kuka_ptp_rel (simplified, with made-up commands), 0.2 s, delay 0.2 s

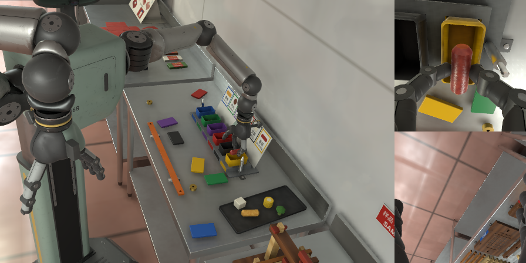R joints -14 147 35 101 -84 54 40, 455 -310 549, 0 0 -100, 0 100 0, 126, tips 0 -75 145, 23 74 147, 0 74 147, -23 74 147. L joints 78 91 -103 98 -65 -3 -114, 353 575 91, 0 0 -100, 86 -50 0, 16, tips 0 18 145, 23 -90 138, 0 -16 147, -23 -91 138. Torso joints 819. Base. Camera 961 -611 1101, -46 67 -58, 77 63 11

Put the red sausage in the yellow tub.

R: PTP_REL {A1 0.13, A2 -0.11, A3 0.00, A4 0.14, A5 -0.04, A6 -0.02, A7 0.02}
L: PTP_REL {A1 -0.52, A2 -0.29, A3 -0.27, A4 -0.59, A5 0.83, A6 0.10, A7 -0.29}
L: GRIP(0.9)
